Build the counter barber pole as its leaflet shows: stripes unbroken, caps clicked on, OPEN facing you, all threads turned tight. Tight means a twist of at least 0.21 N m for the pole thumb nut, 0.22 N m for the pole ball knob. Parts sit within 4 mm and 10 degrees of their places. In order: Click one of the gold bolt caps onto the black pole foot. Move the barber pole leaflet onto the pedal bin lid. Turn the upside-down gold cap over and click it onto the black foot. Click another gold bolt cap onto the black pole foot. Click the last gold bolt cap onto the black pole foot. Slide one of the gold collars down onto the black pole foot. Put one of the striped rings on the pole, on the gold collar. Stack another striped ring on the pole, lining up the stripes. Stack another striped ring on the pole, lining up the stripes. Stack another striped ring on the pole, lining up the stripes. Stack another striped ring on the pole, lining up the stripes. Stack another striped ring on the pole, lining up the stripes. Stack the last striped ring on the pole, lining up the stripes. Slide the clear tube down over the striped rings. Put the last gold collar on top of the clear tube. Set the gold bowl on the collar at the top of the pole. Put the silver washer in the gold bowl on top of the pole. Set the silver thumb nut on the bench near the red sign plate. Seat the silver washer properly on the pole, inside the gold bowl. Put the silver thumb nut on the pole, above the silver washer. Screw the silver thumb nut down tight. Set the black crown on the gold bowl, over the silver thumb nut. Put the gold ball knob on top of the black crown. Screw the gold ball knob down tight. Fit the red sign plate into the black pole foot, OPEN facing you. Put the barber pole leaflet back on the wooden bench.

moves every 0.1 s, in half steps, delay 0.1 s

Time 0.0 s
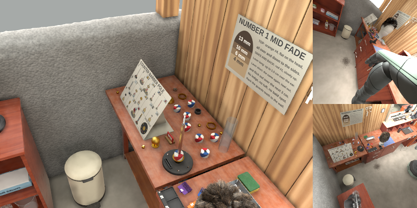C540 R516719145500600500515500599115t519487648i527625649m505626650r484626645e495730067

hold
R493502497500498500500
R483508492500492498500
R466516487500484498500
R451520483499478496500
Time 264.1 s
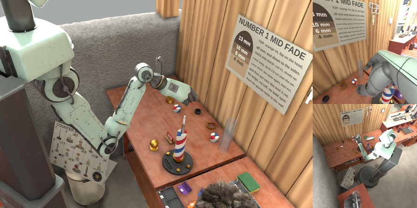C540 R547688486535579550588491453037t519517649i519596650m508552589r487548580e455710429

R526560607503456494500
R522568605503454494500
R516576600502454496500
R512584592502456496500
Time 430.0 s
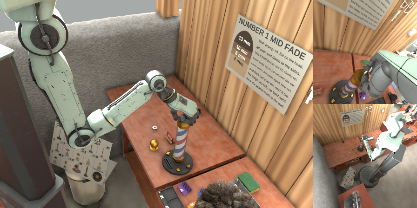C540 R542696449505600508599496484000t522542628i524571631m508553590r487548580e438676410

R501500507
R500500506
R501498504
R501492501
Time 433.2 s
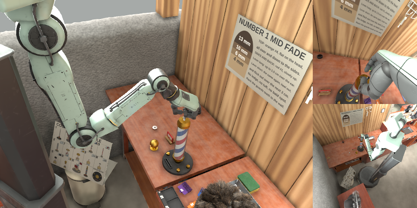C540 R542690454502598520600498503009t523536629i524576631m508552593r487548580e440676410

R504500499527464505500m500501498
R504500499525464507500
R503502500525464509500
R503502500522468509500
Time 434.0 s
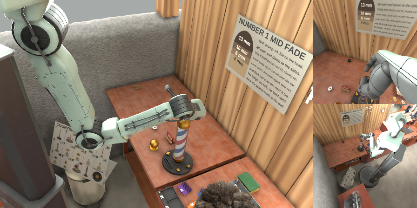C540 R542691455478587544589500545009t523536629i524576631m508553590r487548580e450675407

hold
hold
R501502499
hold
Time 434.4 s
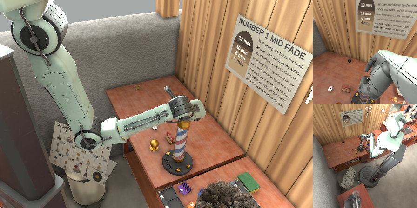C540 R542692455478587545590499545009t523536629i524576631m508553590r487548580e449675406

R500504500
R499508501499500501500
R500510500
R500510500
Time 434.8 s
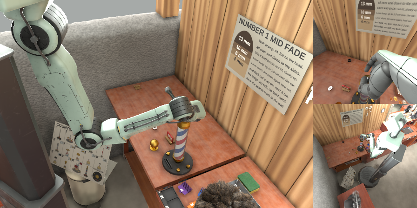C540 R542693455478587544590500545009t523536629i524576631m508553590r487548580e449675406

R500510500
R500510500
R500510500
R500510500
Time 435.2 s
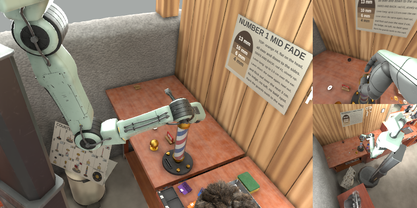C540 R542695455478587545590500545009t523536629i524576631m508553590r487548580e448675406

R500508500
R500508500
Rt499500500
hold
R501500501t498500501
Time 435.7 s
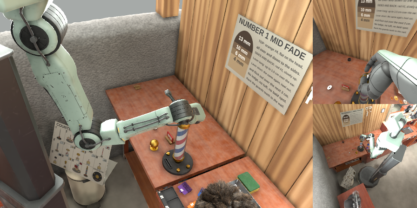C540 R542696455478587545590500545008t524537628i524576631m508553590r487548580e448675406

hold
Rt498500501
hold
hold
Rt498500500
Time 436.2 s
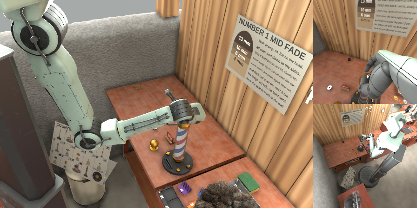C540 R542696455478587544590500544008t522537629i524576631m508553590r487548580e448675406

R499504501
R497506500
Rt500503501i500496500
Rt500504501i500495500
Ri500499499
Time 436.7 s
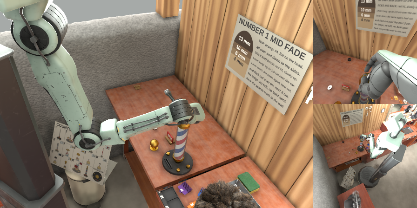C540 R542696455478587544590500544005t523539629i524574632m508553590r487548580e448675406

hold
Rt499497500i500498499
Rt500499499i501495499m500500498r500500499
Rt500501499i501494498m500499496r500500496
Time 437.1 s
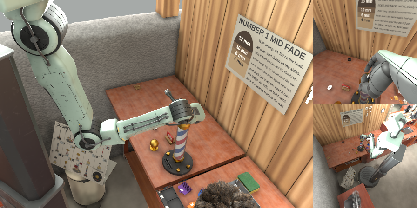C540 R542696455478587544590500544004t523539628i524574631m508553590r487548580e448675406

hold
Rm500500496r500500496
Rm500500496r500500497
Rm500500496r500500497
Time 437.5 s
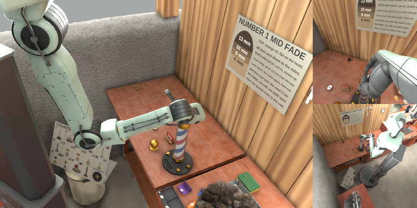C540 R542696455478587544590500545002t523541627i524573631m508552584r487548575e448675406

Rm500500496r500500497
R499500499m500500496r500501497
R499496499
R499490499m500501498r500501498
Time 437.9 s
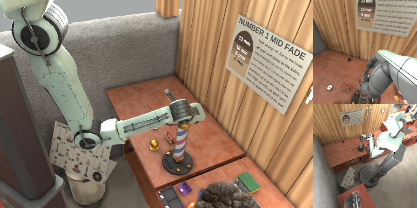C540 R542696455478587544590500545001t523541627i524571630m508552579r487549571e448675406

R499484496t499502500i500496499r500501498
R500480497t499501500i500499500m500501500r500501499
R500474500m500500502r500500501
R501474501t500502499i500499500r500500502
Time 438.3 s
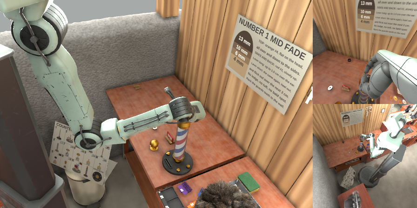C540 R542693455478587544590500544002t522540628i524570630m508553579r487550570e449675406

R501476501m500500502r500500502
R500482500m500500502r500500502
Ri500498500
hold
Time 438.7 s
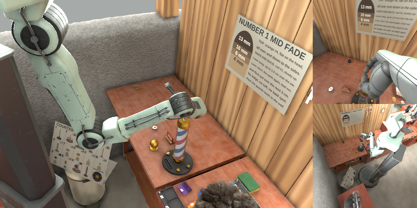C540 R542688455478587544590500544001t522541628i524570630m508553581r487550572e450675407

Rt500502499
hold
R501498499
R500494494i500497499
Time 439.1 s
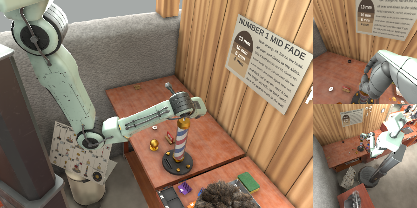C540 R542688455478587544590500545001t522541628i524570631m508553582r487550573e451675407

R499492490
R498494486
R498498486
R498504489
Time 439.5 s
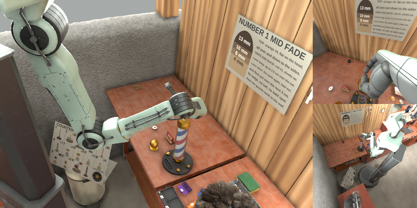C540 R542687452478587545590500544001t522541628i524570631m508553582r487550573e451675406

R497506494
R499508499
R500506500
hold
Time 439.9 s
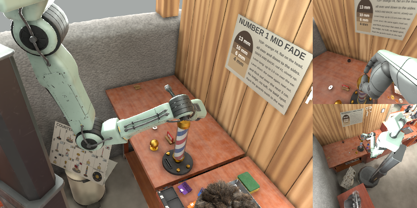C540 R541688451478587544590500545001t522541628i524570631m508553582r487550573e450675406

hold
R501498501
hold
R501500501
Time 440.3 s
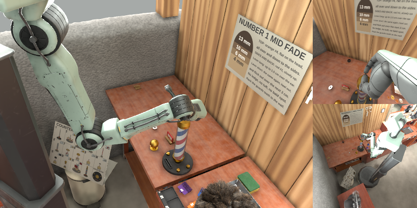C540 R542688451478587544590500544001t522541628i524570631m508553582r487550573e450675406

R500504500
R500506500
R500506500
R500504500
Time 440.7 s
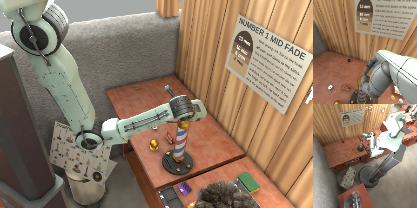C540 R542689451478587544590500545001t522540628i524569631m508553582r487550573e450675406

R500504500
R500504500
hold
Rt501503500
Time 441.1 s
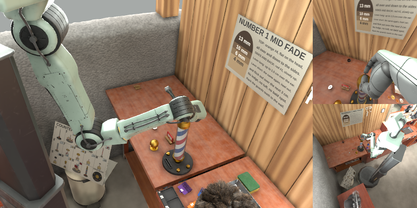C540 R542690451478587544590500545001t522541628i524569631m508553582r487550573e450675406

hold
hold
R500508500
R500518500
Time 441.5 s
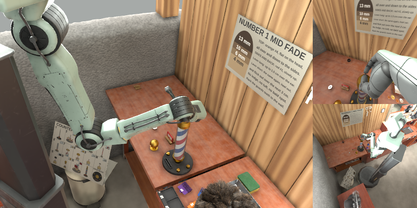C540 R542691451478587544590500544001t523541629i524569631m508553582r487550573e449675406

R500522500
R500520500
R500516500
R500512500
